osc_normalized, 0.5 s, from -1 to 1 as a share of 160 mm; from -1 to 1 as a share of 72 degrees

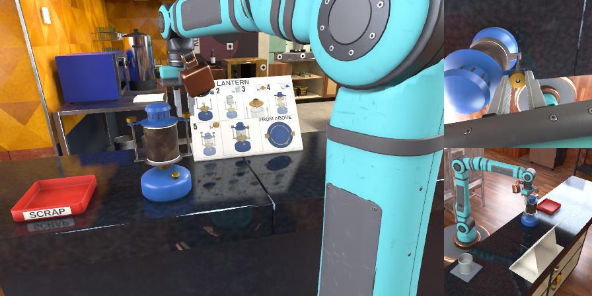R 626 -33 1034, 0 0 -100, -24 -97 0, 23. Camera -83 282 1224, 80 -48 -36, -53 -85 -3

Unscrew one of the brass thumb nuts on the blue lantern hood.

[0.001, 0.003, -0.001, 0.000, 0.001, -0.039, 0.39]
